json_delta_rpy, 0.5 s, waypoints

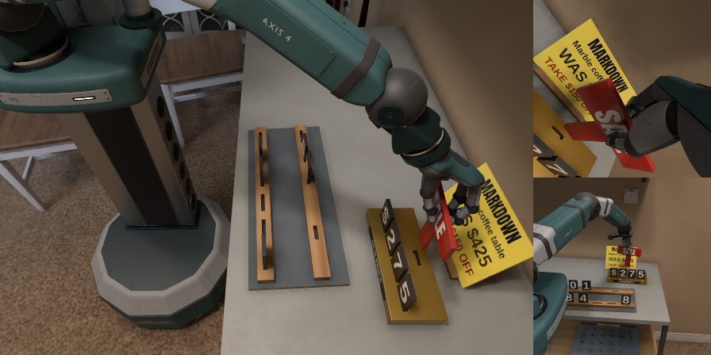R 358 720 183, 31 -1 -95, 0 100 -1, 3, tips 16 37 125, 21 56 125, 4 55 125. Base. Camera 667 454 663, -64 -3 -77, 0 100 -4

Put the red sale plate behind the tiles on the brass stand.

{"arm": {"position": {"x": 2.2, "y": 7.5, "z": -41.9}, "rotation": {"roll": 0.6, "pitch": -0.4, "yaw": 0.1}, "grip": 0.00, "thumb": {"thumb_x": -0.9, "thumb_y": 10.0, "thumb_z": -3.0}, "index": {"index_x": -0.3, "index_y": -6.7, "index_z": -2.5}, "middle": {"middle_x": 0.5, "middle_y": -4.0, "middle_z": -2.2}}, "base": {"forward": 0.2, "left": 0.0, "turn_left": 0.0}}
